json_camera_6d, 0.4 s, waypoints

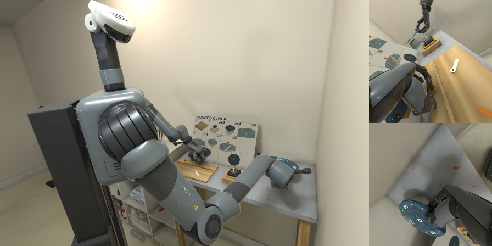R 446 224 816, 40 -29 87, 13 96 26, 0, tips 17 39 123, 24 54 124, 6 53 124, -13 52 120. L 84 244 1098, 12 95 29, -90 -2 43, 7, tips 18 -31 107, 25 -63 108, 6 -45 65, -13 -42 57. Base. Camera 592, -11 -95 -30
{"right": {"position": [0.446, 0.224, 0.816], "rotation": [0.910, -0.007, -0.415, 0.125, 0.958, 0.258], "gripper": 0.000, "thumb": [0.017, 0.039, 0.123], "index": [0.024, 0.054, 0.124], "middle": [0.006, 0.053, 0.124], "ring": [-0.013, 0.052, 0.120]}, "left": {"position": [0.084, 0.244, 1.098], "rotation": [-0.417, 0.319, -0.851, -0.900, -0.017, 0.435], "gripper": 0.007, "thumb": [0.018, -0.031, 0.107], "index": [0.025, -0.063, 0.108], "middle": [0.006, -0.045, 0.065], "ring": [-0.013, -0.042, 0.057]}, "base": [0.000, 0.000, 0.000]}

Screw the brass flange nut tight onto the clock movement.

{"right": {"position": [0.356, 0.227, 0.810], "rotation": [0.896, -0.031, -0.442, 0.183, 0.934, 0.307], "gripper": 0.000, "thumb": [0.021, 0.067, 0.110], "index": [0.023, 0.038, 0.116], "middle": [0.006, 0.047, 0.120], "ring": [-0.013, 0.050, 0.119]}, "left": {"position": [0.101, 0.217, 1.048], "rotation": [-0.417, 0.319, -0.851, -0.900, -0.017, 0.435], "gripper": 0.000, "thumb": [0.018, -0.034, 0.106], "index": [0.025, -0.060, 0.108], "middle": [0.006, -0.045, 0.065], "ring": [-0.013, -0.043, 0.058]}, "base": [0.000, 0.000, 0.000]}
